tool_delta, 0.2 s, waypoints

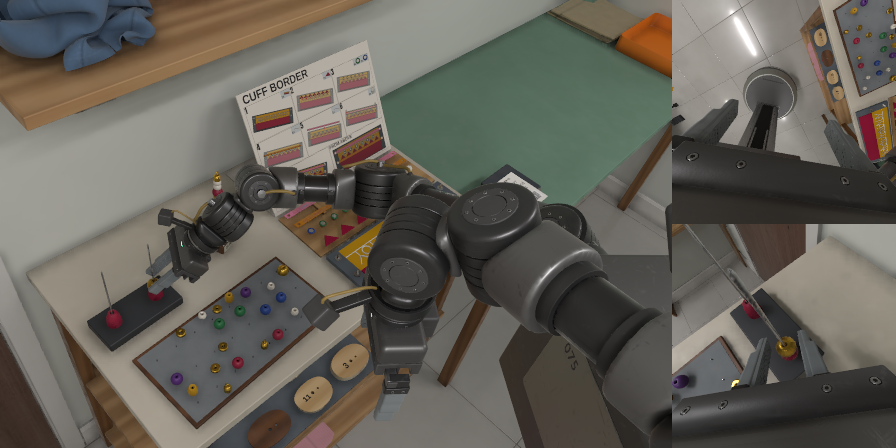R -244 984 733, -67 71 -22, -31 1 95, 35. L 121 614 360, 0 100 0, -9 0 100, 110. Base. Camera 1060, 9 73 68, 99 -12 0

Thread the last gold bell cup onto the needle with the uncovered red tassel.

R497500489 L500500500 B500500500
